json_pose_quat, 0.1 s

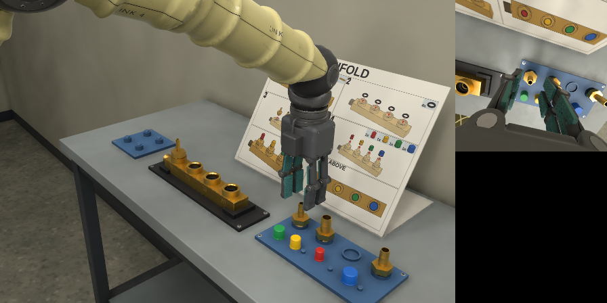R 723 -554 85, 2 0 -100, -3 -100 0, 42. Camera 126 -1006 537, 60 66 -45, 74 -67 0
{"arm": {"position": [0.723, -0.554, 0.085], "rotation": [0.002, 1.000, -0.017, 0.010], "gripper": 0.042}}

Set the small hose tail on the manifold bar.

{"arm": {"position": [0.723, -0.552, 0.074]}}
